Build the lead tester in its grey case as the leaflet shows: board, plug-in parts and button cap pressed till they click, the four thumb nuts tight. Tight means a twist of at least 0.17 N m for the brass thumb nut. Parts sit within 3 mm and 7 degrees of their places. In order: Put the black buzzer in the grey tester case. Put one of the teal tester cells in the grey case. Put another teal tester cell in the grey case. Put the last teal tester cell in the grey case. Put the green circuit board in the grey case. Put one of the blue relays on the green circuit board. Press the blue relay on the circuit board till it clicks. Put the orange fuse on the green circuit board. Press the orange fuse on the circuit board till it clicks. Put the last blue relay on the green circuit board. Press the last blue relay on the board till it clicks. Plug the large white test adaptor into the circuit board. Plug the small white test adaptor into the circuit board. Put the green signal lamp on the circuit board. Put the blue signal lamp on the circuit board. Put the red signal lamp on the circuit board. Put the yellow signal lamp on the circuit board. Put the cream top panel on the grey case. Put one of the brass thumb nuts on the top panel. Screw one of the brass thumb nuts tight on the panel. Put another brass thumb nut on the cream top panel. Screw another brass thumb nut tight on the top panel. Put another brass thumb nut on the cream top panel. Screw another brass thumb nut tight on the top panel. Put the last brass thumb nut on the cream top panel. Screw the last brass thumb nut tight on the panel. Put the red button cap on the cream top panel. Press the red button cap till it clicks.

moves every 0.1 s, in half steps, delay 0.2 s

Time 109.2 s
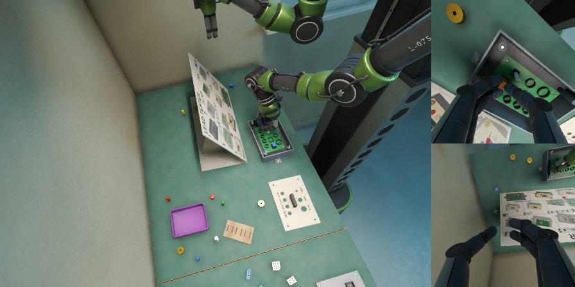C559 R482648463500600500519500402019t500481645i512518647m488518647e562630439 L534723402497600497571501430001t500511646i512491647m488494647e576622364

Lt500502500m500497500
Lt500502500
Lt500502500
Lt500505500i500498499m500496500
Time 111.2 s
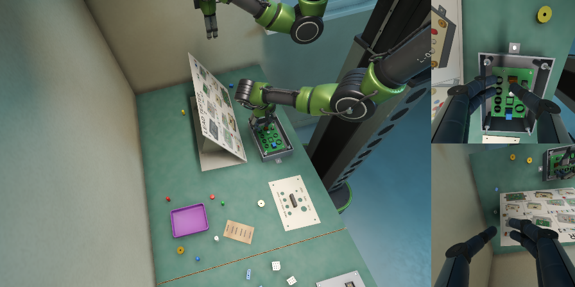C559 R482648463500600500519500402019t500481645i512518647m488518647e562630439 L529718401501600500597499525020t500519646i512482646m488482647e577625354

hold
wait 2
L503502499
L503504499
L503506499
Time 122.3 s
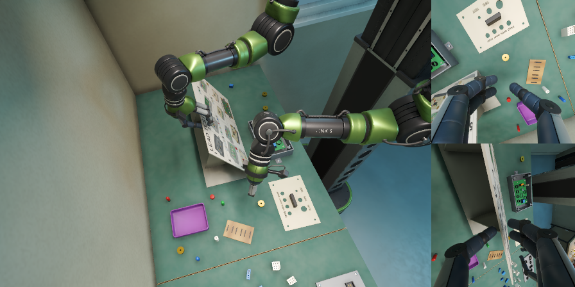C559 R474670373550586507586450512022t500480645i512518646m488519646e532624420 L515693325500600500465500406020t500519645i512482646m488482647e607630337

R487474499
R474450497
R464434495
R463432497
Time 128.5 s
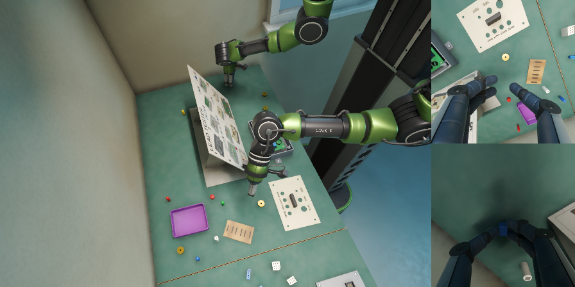C559 R498721473500600500473500404010t500486645i512513647m488513647e570630437 L515693325500600500465500406020t500519645i512482646m488482647e607630337

R507438358501412498500
R509472338501398498500
R515490332501390498500
R529498332499386497500
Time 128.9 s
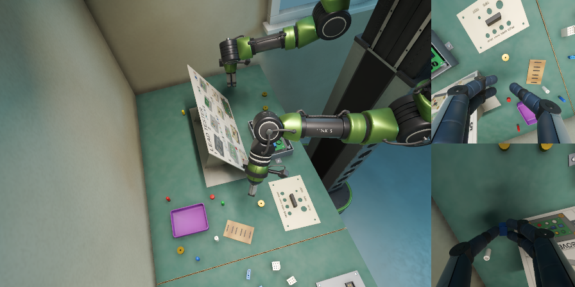C559 R499709452501600502520502402010t500486645i512513647m488513647e584627442 L515693325500600500465500406020t500519645i512482646m488482647e607630337

R543500335498382496500
R567500342498382496500
R587500352496382495500
R608500364496386495500
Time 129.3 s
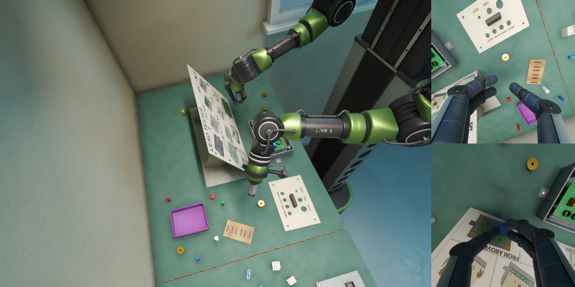C559 R505708424501600504577502437010t500486645i512513647m488513647e585625457 L515693325500600500465500406020t500519645i512482646m488482647e607630337

R619502375497390494500
R627508382497398494500
R625516390497410494500
R601540411496430495500t500505499i500495498
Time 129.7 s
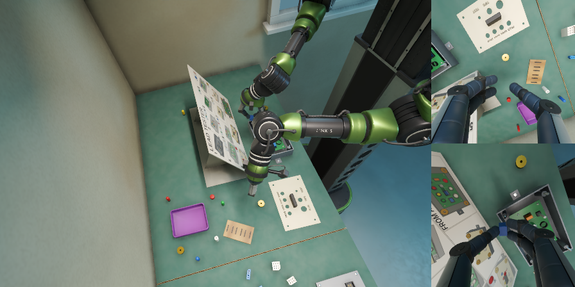C559 R524708401501600505600499497009t500486645i512513647m488513647e575623471 L515692325500600500465500406020t500519645i512482646m488482647e607630337

R570562439498454496500
R540566468499476497500
R518554485499490497500
R507532495
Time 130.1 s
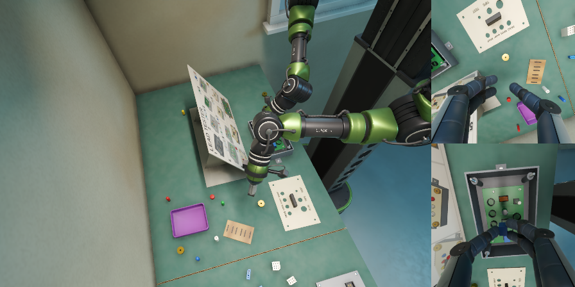C559 R537717389501600505596498529010t500486646i512513646m488513647e564625469 L515693325500600500465500406020t500519645i512482646m488482647e607630337

hold
hold
hold
hold
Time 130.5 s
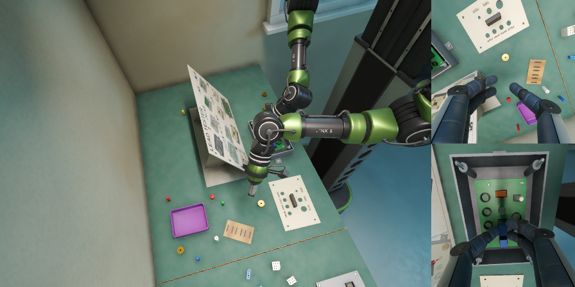C559 R538721388502600505595497531010t500486646i512513646m488513647e564626467 L515693325500600500465500406020t500519645i512482646m488482647e607630337

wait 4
R501502503497500501500
R501506503
R501508503
R501510503
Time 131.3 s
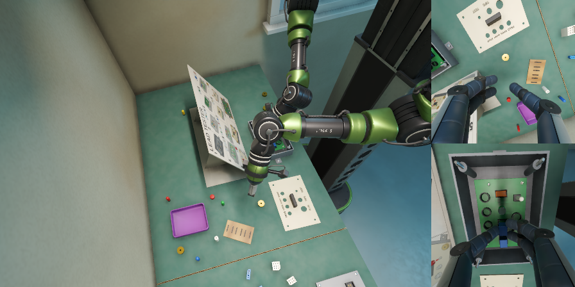C559 R538721388502600503595497531010t500486646i512513646m488513647e564626468 L515693325500600500465500406020t500519645i512482646m488482647e607630337

hold
R502504501
hold
hold
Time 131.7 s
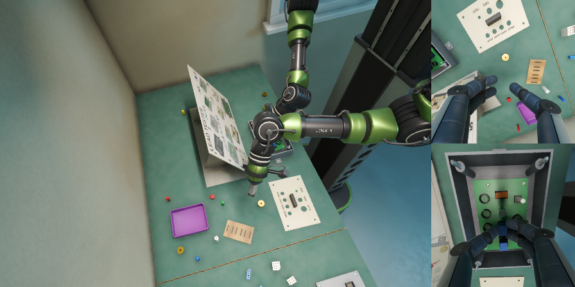C559 R538723389502600503595497531010t500486646i512513646m488513647e564626467 L515693325500600500465500406020t500519645i512482646m488482647e607630337

hold
Rt500503499i500498499m500498499
Rt500501500i500499500m500500501
Rt500498500i500502500m500502500
Rt500497500i500503500m500503500
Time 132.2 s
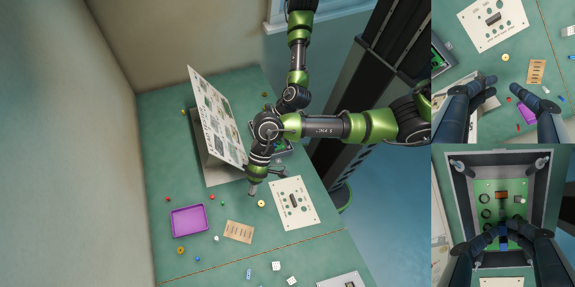C559 R538723389502600503595497531010t500486646i512513647m488513647e564626467 L515693325500600500465500406020t500519645i512482646m488482647e607630337

Rt500495500i500504500m500504500
Rm500504500
Rt500495500m500504500
Rt500495501m500505500
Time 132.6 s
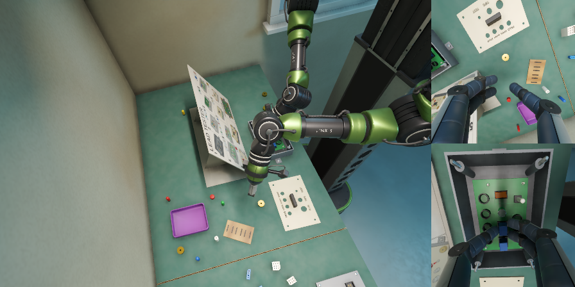C559 R538723389502600503595497531015t500484645i512517647m488515647e564626467 L515693325500600500465500406020t500519645i512482646m488482647e607630337

Rt500495501
Rt500494502m500504501
R500496500m500503501
R500486500
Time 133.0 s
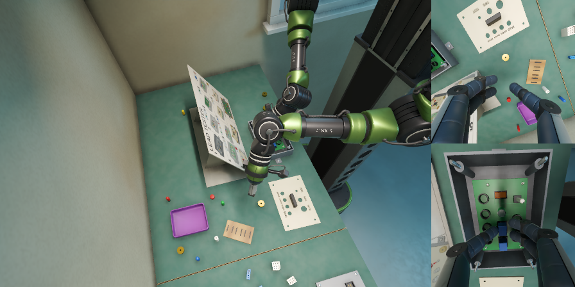C559 R538723389502600503595497531018t500483645i512518647m488518646e564626468 L515693325500600500465500406020t500519645i512482646m488482647e607630337

R498478499497500501500t500494501m500501500
R500474500495500501500t500495501m500498500
R508478502494500503500t500501500
R520484505t500503499
